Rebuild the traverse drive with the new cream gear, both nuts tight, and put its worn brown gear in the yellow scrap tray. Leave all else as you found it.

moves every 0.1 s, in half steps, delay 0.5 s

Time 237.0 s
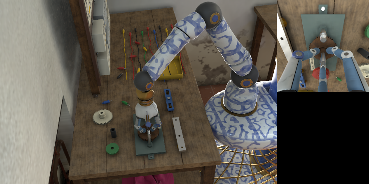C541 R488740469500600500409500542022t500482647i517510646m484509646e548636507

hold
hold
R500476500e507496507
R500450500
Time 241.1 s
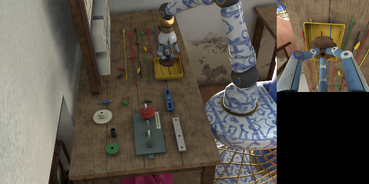C541 R515731580500600500409500542019t500482645i516509645m485508645e569631533

R500516500t500502499i497498499m503498499
Rt500499500i501500500m499500500
Rt500499500i501501500m499501500
Rt500499500i501501500m499501500
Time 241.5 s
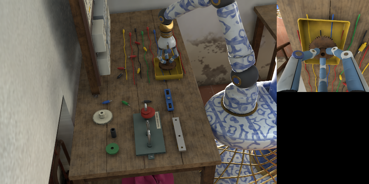C541 R514740582500600500409500542019t500482645i516509645m485508645e566633537

Rt500499500i501501500m499501500
hold
hold
R500476500t500496500i503502500m496502500
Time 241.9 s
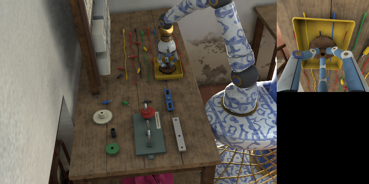C541 R514744582500600500409500542021t500481646i517509646m484509646e564634539

R496452496t500495501i504502501m496503501
R478440476i504502501m496503501
R457442456
R439454436t500499500i501501500
R430466426m499500500
R426476422m499500500
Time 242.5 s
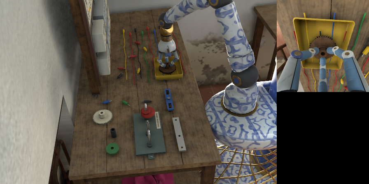C541 R514742582500600500409500542026t500479646i519510646m482510646e565634538

R424482420
R424486420
R424490420
R423494422
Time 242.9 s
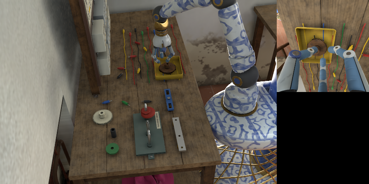C541 R506730574500600500409500542034t500475647i522512647m478513646e566631532

R426496422
R424498420e452524492
R423500422e449528492
R421502420
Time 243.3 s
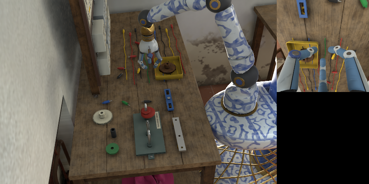C541 R490726557500600500409500542035t500474646i522513646m478513647e560633528

R423504419
R424508420
R424512420
R424516420
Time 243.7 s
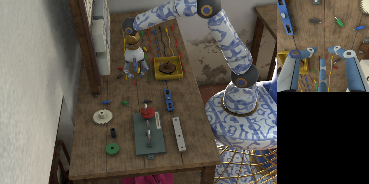C541 R474725539501600500409501542035t500474646i522513646m478513647e550637526

R426520422
R430530426
R436538433500502503500
R455540454
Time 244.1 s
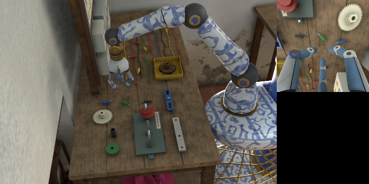C541 R457726522501600500409501542035t500474646i522513646m478513647e536645522

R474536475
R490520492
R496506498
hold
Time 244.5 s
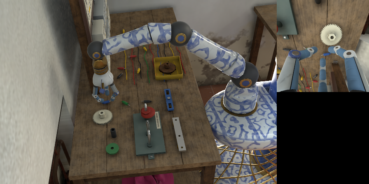C541 R442730505501600499409501542035t500474646i522513646m478513647e522660514

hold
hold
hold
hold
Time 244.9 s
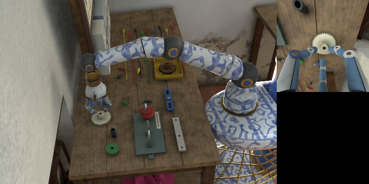C541 R435738499500600500410500543035t500474646i522513646m478513647e516670509

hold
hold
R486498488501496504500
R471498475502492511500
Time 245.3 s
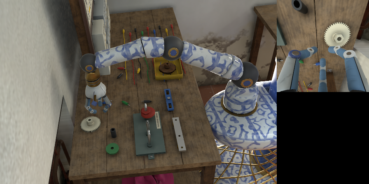C541 R435738499500600499410500543035t500474646i522513646m478513647e516670509

R462502464504492516500
R456502461505492517500
R452504457506490519500
R454506458506490519500
R465516467504492516500
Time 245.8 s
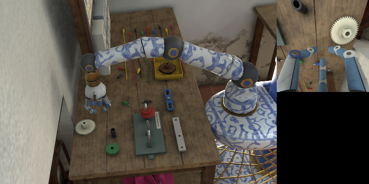C541 R434737498499600500409499542035t500474646i522513646m478513647e515670508

R474526478502494511500
R486530488
R496528496
R500518500
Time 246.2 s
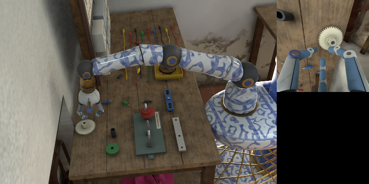C541 R424738490487599503408487536035t500474646i522513646m478513647e513676502

hold
hold
Rt500503500i498499500m502499500
Rt500508500i493496500m507496500
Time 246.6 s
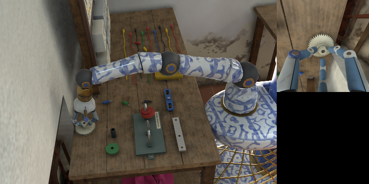C541 R419743485479598504408479532035t500474646i522513646m478513647e512680499

Rt500501499i498499499m502499499
Rt500505498i493496497m507496497
Rt500504500i497498500m503498500
Rt500503501m502499501
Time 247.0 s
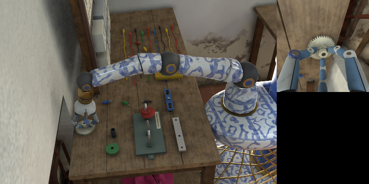C541 R419745485479598504408478532035t500475646i522513646m478513647e512680499

Rt500502501i503502501m497502501
Rt500501500i498499499m502499499
Rt500505497i492496496m508496496
Rt500509496i486492494m514492494
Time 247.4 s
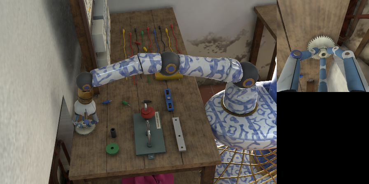C541 R419745485479598504408479532024t500480645i517510645m483510645e512680499

Rt500509495i486492493m514492493
Rt500508496
hold
Rt500508497
hold
R500496500
R500478500501500501500
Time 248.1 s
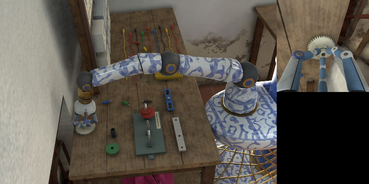C541 R419745485479598504408479532020t500484645i516509646m484509646e512680499

R503456500
R523438495500502500500
R546428491499502499500
R570430485499502496500
R584438483499504496500
R593444480497506494500e569406513
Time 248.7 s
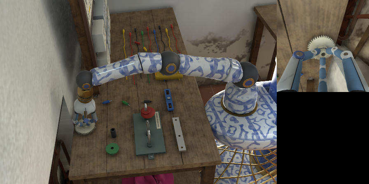C541 R419742485478598504408478532019t500484646i516509646m484509646e512680499

R596448480499506493500e570420512
R599454480499504493500e572428507
R602460478499504493500
R603464479499504493500
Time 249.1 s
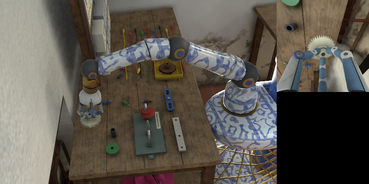C541 R430728482480598504408479533019t500484646i516509646m484509646e519664500

R603470476499506493500
R606476476499506493500
R606486476499504493500
R600506479499504493500
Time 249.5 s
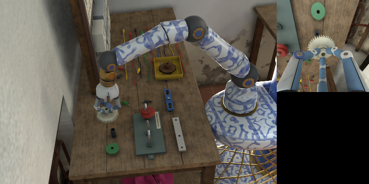C541 R450718478483598504409483536019t500484646i516509646m484509646e535645502

R587526480
R557536486499504496500
R527536494
R507524499
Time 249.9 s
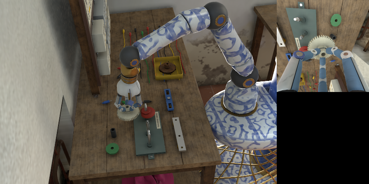C541 R473712473486599504409486540019t500484646i516509646m484509646e552634502

hold
hold
hold
R500500497500500503500
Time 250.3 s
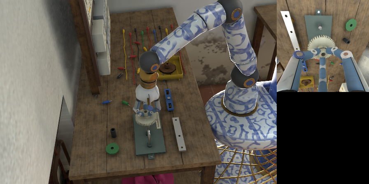C541 R488718470489599503410488542019t500484646i516509646m484508646e564629502

R502504496502500509500
R502506496501500510500
R501508499
R500510500
R500512500
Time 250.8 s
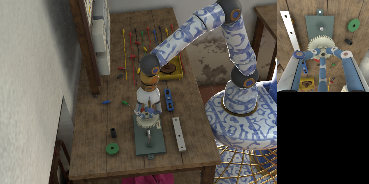C541 R488720470489599503410489542019t500484646i516509646m484508646e563629502

R500510500
R500510500
hold
hold
